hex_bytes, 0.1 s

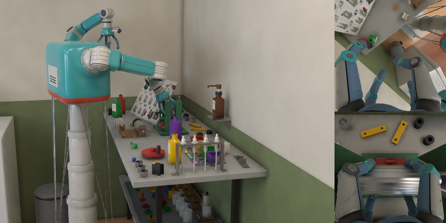R 17 522 2512, 49 87 11, -44 35 -83, 74, tips 0 -46 123, 44 0 123, 0 42 123, -40 0 123. L -376 170 2749, 0 100 0, 36 0 -93, 26, tips 0 20 123, 65 0 123, 0 -20 123, -66 0 123. Base. Camera 646, 0 21 98, 100 0 0

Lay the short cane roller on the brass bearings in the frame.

7ED81080D8008008008808008008008008008008008008008008007F3800800800800800800CB4800800800800800800800800800800800800800800800
